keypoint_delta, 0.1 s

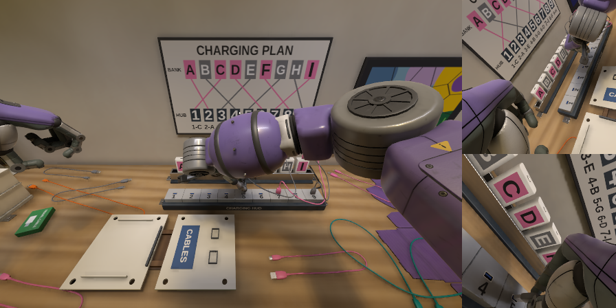R 40 363 387, 53 85 -5, 17 -5 98, 0, tips 14 35 126, 16 52 126, 6 45 62, -10 43 55. L -341 189 262, 0 100 0, -61 0 -79, 15, tips 17 -26 107, 17 -68 108, 6 -43 74, -10 -40 66. Base. Head 0 33. Camera 441, 0 54 84, 100 0 0

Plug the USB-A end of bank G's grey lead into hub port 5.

R500500500t502516495i502488496m500500500r500500500 L500500500497500496503500504i501500500m500500500r500500500 B500500500
